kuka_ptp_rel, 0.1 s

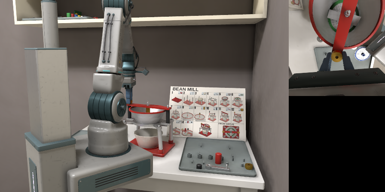R joints -31 10 17 121 -4 49 96, 335 282 233, 0 0 -100, -72 -69 0, 29. Torso joints 489. Base. Camera -402 -861 495, 58 80 -17, 81 -59 0

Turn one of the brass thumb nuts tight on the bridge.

PTP_REL {A1 -0.14, A2 0.00, A3 -0.10, A4 -0.01, A5 0.00, A6 0.00, A7 0.03}
GRIP(19.4)
